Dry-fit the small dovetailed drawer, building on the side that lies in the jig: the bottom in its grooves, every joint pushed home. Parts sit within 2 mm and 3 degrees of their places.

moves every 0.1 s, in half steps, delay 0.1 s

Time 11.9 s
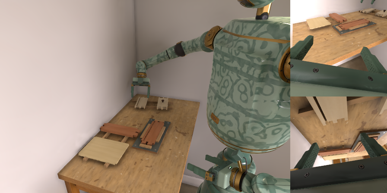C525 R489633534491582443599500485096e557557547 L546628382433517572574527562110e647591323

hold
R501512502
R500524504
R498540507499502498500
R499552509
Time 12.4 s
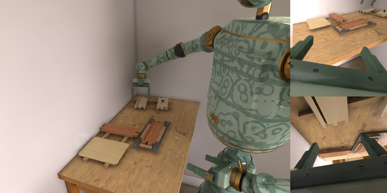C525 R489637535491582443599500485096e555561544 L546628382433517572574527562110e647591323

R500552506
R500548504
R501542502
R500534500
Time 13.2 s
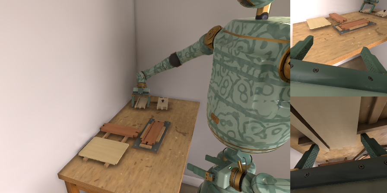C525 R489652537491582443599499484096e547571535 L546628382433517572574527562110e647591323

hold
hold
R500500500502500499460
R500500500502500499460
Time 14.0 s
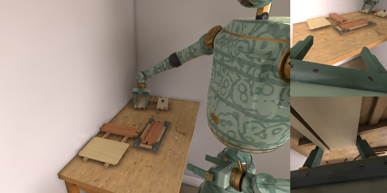C525 R489653537492582444599499484070e547571535 L546628382433517572574527562110e647591323

R500480500500500500490
R502468499
R502456499
R502450499
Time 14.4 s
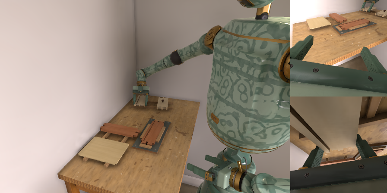C525 R489647537492582444599499484070e550568538 L546628382433517572574527562110e647591323

R500452500
R500464500498500501500
R500476500
R500486500
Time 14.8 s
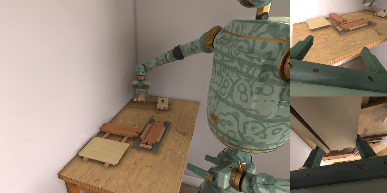C525 R489638537491582443599499484070e555561544 L546628382433517572574527562110e647591323

hold
hold
R502500499
hold
hold
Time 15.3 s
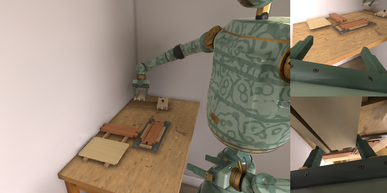C525 R489638536491582443599499484070e555560545 L546628382433517572574527562110e647591323

R500498489501504497500
R500496478499506492500
R504492464495510487500
R505492451494512483500
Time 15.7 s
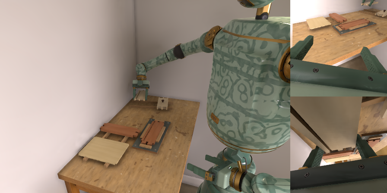C525 R489637534492582443598497482070e555560545 L546628382433517572574527562110e647591323

R508490437493514477500
R513488427491516471500
R518488423491514469500
R521486419492512467500
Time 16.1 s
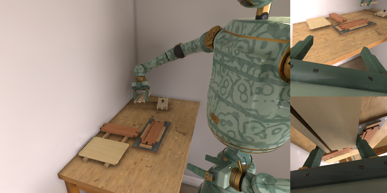C525 R491635521499580440593479471070e556559545 L546628382433517572574527562110e647591323

R526486416494510466500
R532488413496508465500
R535486412500506466500
R538486413502502465500
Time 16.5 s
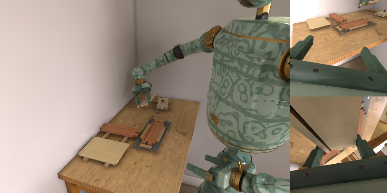C525 R497633500516575435580452464070e553561544 L546628382433517572574527562110e647591323

R541488416504500466500
R542490418509498467500
R545490426513494467500
R543492433516490468500
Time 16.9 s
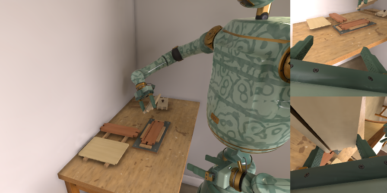C525 R507631481535572439566435461070e549564539 L546628382433517572574527562110e647591323

R540494442517488472500
R539496449521486475500
R536496459524484478500
R534498466525484480500
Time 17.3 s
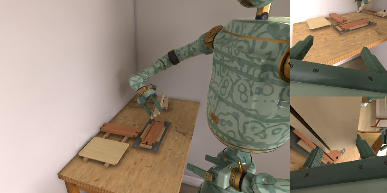C525 R515630469554570454555429457070e541568532 L546628382433517572574527562110e647591323

R531498474526484484500
R527500481527482486500
R523500487527480488500
R521500492529480491500
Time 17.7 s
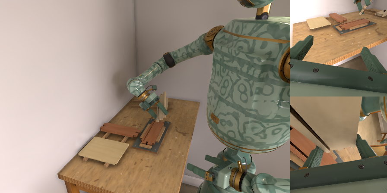C525 R521630464566570473552431450070e535569526 L546628382433517572574527562110e647591323

R516502498529482493500
R513502501530480495500
R510502505531480497500
R508502510531480497500
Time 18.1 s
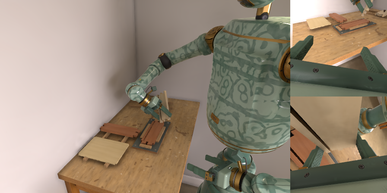C525 R525630463573569503557441443070e526568514 L546628382433517572574527562110e647591323

R507502512530480500500
R504502516530480501500
R501502519529480504500
R498502524528480507500
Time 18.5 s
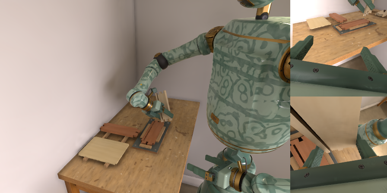C525 R526631466571565529566455440070e520565506 L546628382433517572574527562110e647591323

R496502529528478507500
R494502534526476507500
R485502544522474507500
R481504556517472506500e485474489
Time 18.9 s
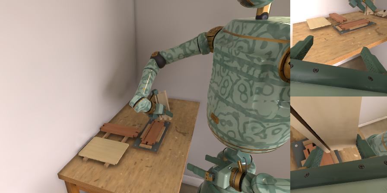C525 R525632473560560553578471445070e516561501 L546628382433517572574527562110e647591323

R476512567513472506500e490476497
R472520568508474504500
R475526559505478502500
R481528546503484501500
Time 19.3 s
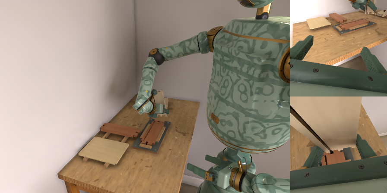C525 R520634486547557568588477458070e515558501 L546628382433517572574527562110e647591323

R487528528501490502500
R495524515
R500514504
hold
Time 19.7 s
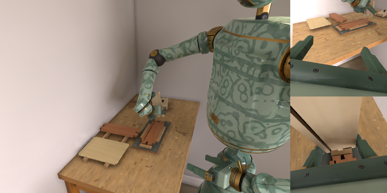C525 R517641493541556572591479465070e516561501 L546628382433517572574527562110e647591323

hold
hold
hold
R494502485498500494500
R490506474496502491500
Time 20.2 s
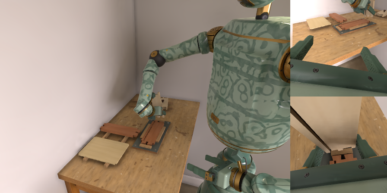C525 R517641492542556571591477465070e516561500 L546628382433517572574527562110e647591323

R492512479497502493500
R497518493498500494500
R504514494
R507504491499500503500
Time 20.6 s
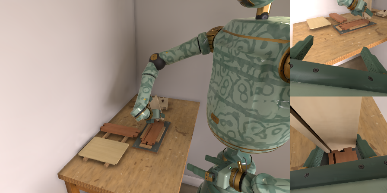C525 R516644489545555570589472464070e516564495 L546628382433517572574527562110e647591323

R505500492501500508500
R505502496505500513500
R504504499506500515500
R504502499506500517500
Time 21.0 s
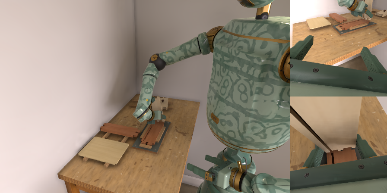C525 R517645488540557572591482464070e516564496 L546628382433517572574527562110e647591323

R504502499506500517500
R504504499506500517500
R504504500506500517500
R503504501506500515500
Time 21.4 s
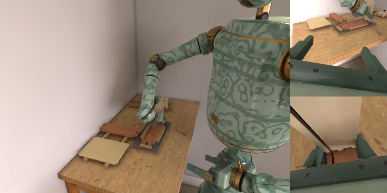C525 R517646488532558575593496463070e517565496 L546628382433517572574527562110e647591323

R501504502
R499506503501500502500
R499510503
R501514502
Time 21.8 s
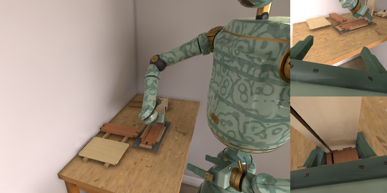C525 R517647488530558576593500463070e517566496 L546628382433517572574527562110e647591323

hold
hold
hold
R501504502499500498526
hold
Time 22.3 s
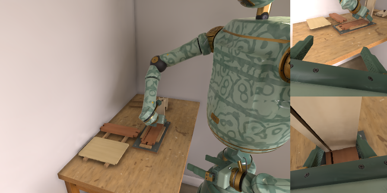C525 R517648488530557576593501463070e517567495 L546628382433517572574527562110e647591324

hold
hold
hold
hold
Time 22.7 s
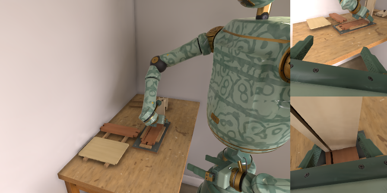C525 R517649488530557576593500463095e517567495 L546628382433517572574527562110e647591324

hold
R501496497
R498494494
R495488487
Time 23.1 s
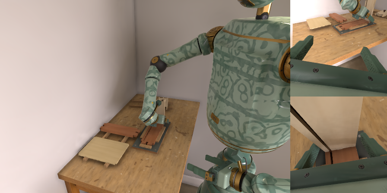C525 R517648488530557576593500463096e517567495 L546628382433517572574527562110e647591323

R492482479
R489470470
R484458463
R483450459
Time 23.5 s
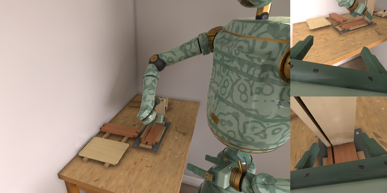C525 R515642481530558576593500463096e515563491 L546628382433517572574527562110e647591323

R485446461
R489456470
R492468479
R496484489
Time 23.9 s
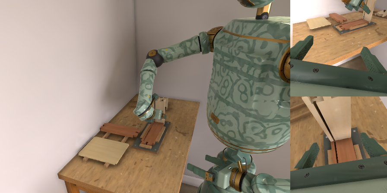C525 R512633475530558576593500463096e512557488 L546628382433517572574527562110e647591324

hold
hold
hold
L500488500
L500474500
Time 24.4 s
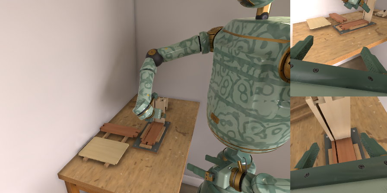C525 R512632474530558576593500463096e512556487 L546627382433517572574527562110e647590323

L500456500498500501500
L500442500
L500438500
L500440500
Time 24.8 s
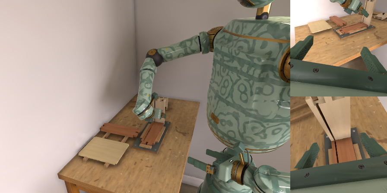C525 R512632474530558576593500463096e512556487 L546617382433518572574527562110e646584313

L500452500502500499500
L501466502
L499482503
hold
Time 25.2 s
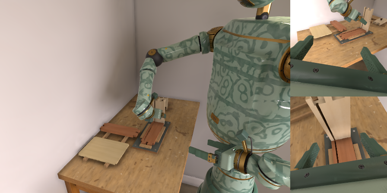C525 R512632474530558576593500463096e512556487 L546608382433518572574526562110e643579306

L500498500501500502500
hold
hold
B501501499
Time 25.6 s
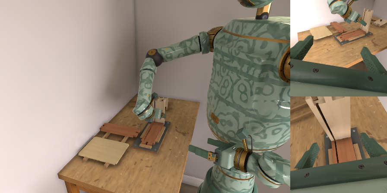C525 R512632474530558576593500463096e512556487 L546608382433517572574527562110e643580307

B504508490
B509521475
B515533459
B521542448
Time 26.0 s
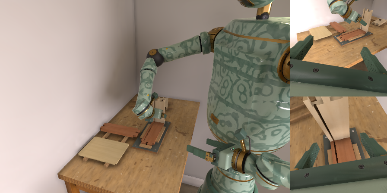C525 R513632473534558574591500458096e514556484 L542607379437517576577527558110e633580296

B523547443
B522546444
B519540450
B514528465
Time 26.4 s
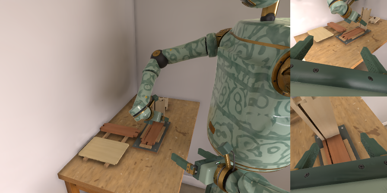C525 R516632466546558567583500444096e519556478 L529608368451517585586527544110e605580272

B507515482
hold
hold
R503498501
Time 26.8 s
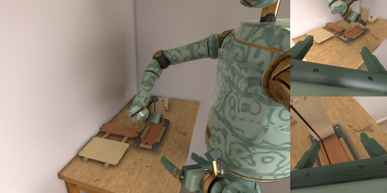C525 R517632464550558565580500440096e520556477 L525608366455517588588527540110e599580268

hold
hold
hold
hold
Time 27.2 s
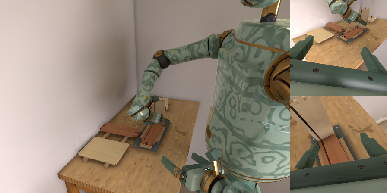C525 R517632464549558565580500440096e520556477 L525608366455517588588527540110e599580268

hold
hold
R494490502497500499500
R488478509493498498500
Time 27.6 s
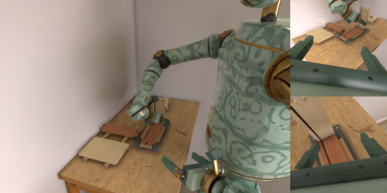C525 R517632464549558565580500440096e520556477 L525608367455517588588527540110e599580268

R481466513488498496500
R478458515485498493500
R474452521478498491500
R474450522472498489500
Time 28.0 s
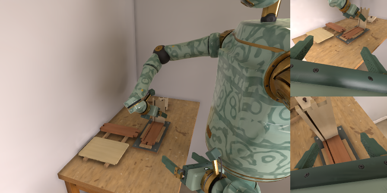C525 R512623467551562559581490442096e521547483 L525608367455517588588527540110e599580269

R478454525469498486500
R482460526467498487500
R486466526468500489500
R490470529466500489500
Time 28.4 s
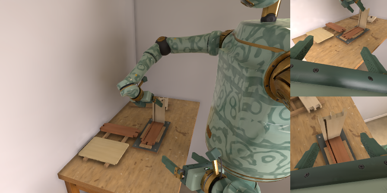C525 R508614473556570544579469448096e525540491 L525608367455517588588527540110e599580269

R493474533465498492500
R495478532466498494500
R497484533466498494500
R500488534466498496500
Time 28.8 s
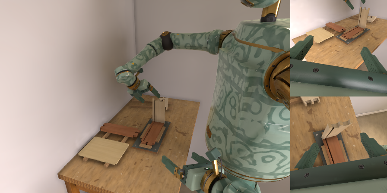C525 R506609480560576525578451460096e530536500 L525608367455517588588527540110e599580269

R503492535465498498500
R505494537465498498500
R508498540466500500500
R510500539465502503500
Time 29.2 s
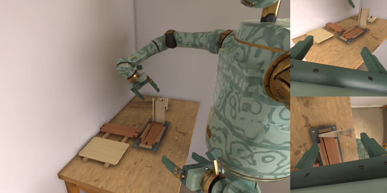C525 R507607488562579505577441476096e537536507 L525608367455517588588527540110e599580268

R513504540463502505500
R514508542464502507500
R515512541467502508500
R517514541467504510500
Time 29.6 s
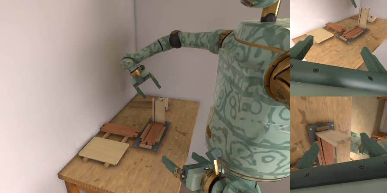C525 R510608497558579482580440492096e545538513 L525608367455517588588527540110e599580268

R519518544469506514500
R521522545470508516500
R523526545471510519500
R523528545474510521500
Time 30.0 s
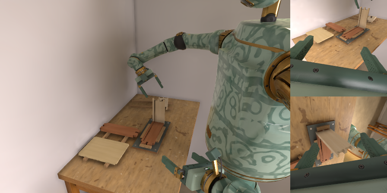C525 R513612506550578463585447501096e552541517 L525608367455517588588527540110e599580268

R523532545479512523500
R523536545482514526500
R523538545485514529500
R522538541490516531500
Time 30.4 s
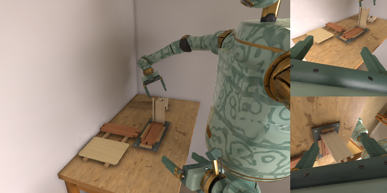C525 R519619516532577445593463501096e561545520 L525608367455517588588527540110e599580268

R520540537497516531500
R520540535500516530500
R517534528503514526500
R513530523507512523500
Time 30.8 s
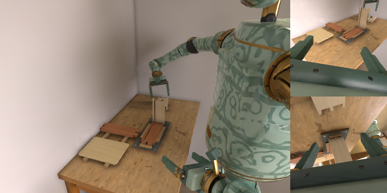C525 R524629525504580440599488491096e573548524 L525608367455517588588527540110e599580268

R507520514506510517500
R505512509504506511500
R502506506
hold
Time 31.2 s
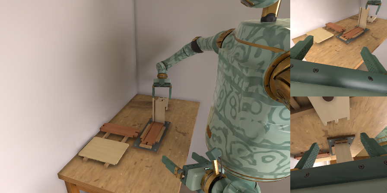C525 R525633528492582443599500485096e578547525 L525608367455517588588527540110e599580268

hold
hold
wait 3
R501500497
hold
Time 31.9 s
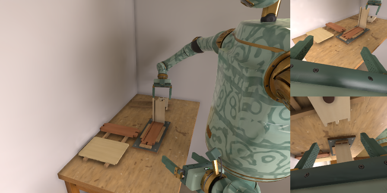C525 R525634528492582443599500485096e578547525 L525608367455517588588527540110e599580268

hold
hold
R501508504501500502500
R504522505501502502500
R505536509
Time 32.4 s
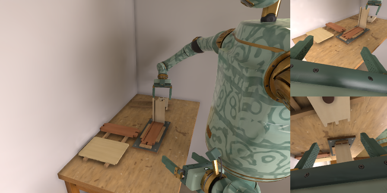C525 R526635529491582443599500485096e577549524 L525608367455517588588527540110e599580268

R506546511
R504548509500502500500
R503546507
R501538504
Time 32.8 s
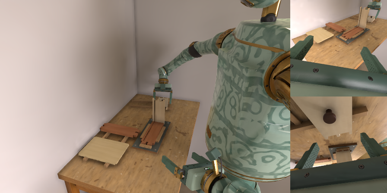C525 R526645531490582443599500483096e572557521 L525608367455517588588527540110e599580268

R501530502
R500522500
R500514500
R502508499
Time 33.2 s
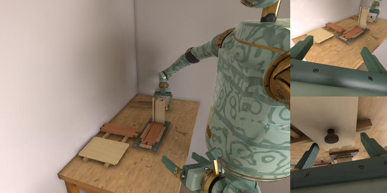C525 R527651531490582443599500483096e568562518 L525608367455517588588527540110e599580268

hold
hold
hold
hold
R500498500500500500460
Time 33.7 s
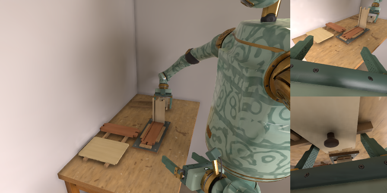C525 R527652531490582443599500483096e569562518 L525608367455517588588527540110e599580268

R500498500500500500460
R500500500500500500460
R500500500500500500490
R500498500500500500490
R500490500500500500490
